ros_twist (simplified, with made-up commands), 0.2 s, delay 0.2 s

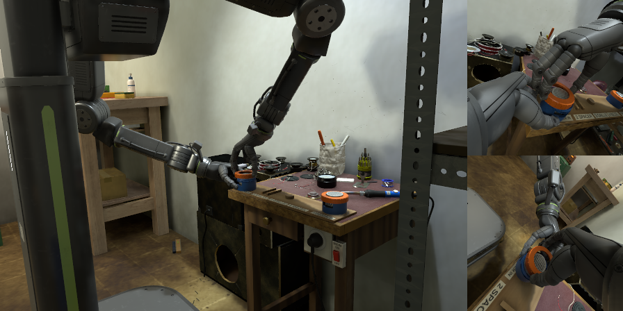R 385 -23 614, -1 -2 -100, -16 99 -2, 53, tips 12 6 105, 19 71 105, 5 72 105, -8 36 47, -18 35 43. L 384 -15 578, 8 -89 -44, -100 -9 0, 29, tips 12 -10 104, 13 -65 105, 5 -38 53, -8 -36 47, -19 -35 42. Base. Camera -233 -819 858, 58 79 -19, 80 -60 -4

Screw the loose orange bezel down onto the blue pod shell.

right_twist: {linear: {x: 0.003, y: 0.001, z: 0.000}, angular: {x: -0.02, y: 0.00, z: -0.74}}
right_gripper: {position: 0.038}
right_thumb: {thumb_x: 0.000, thumb_y: 0.000, thumb_z: 0.000}
right_index: {index_x: 0.000, index_y: 0.000, index_z: 0.000}
right_middle: {middle_x: 0.000, middle_y: 0.000, middle_z: 0.000}
right_ring: {ring_x: 0.000, ring_y: 0.000, ring_z: 0.000}
right_little: {little_x: 0.000, little_y: 0.000, little_z: 0.000}
left_twist: {linear: {x: -0.002, y: 0.000, z: -0.003}, angular: {x: 0.00, y: 0.00, z: 0.00}}
left_gripper: {position: 0.014}
left_thumb: {thumb_x: 0.000, thumb_y: 0.000, thumb_z: 0.000}
left_index: {index_x: 0.000, index_y: 0.000, index_z: 0.000}
left_middle: {middle_x: 0.000, middle_y: 0.000, middle_z: 0.000}
left_ring: {ring_x: 0.000, ring_y: 0.000, ring_z: 0.000}
left_little: {little_x: 0.000, little_y: 0.000, little_z: 0.000}
cmd_vel: {linear: {x: 0.000, y: 0.000}, angular: {z: 0.00}}
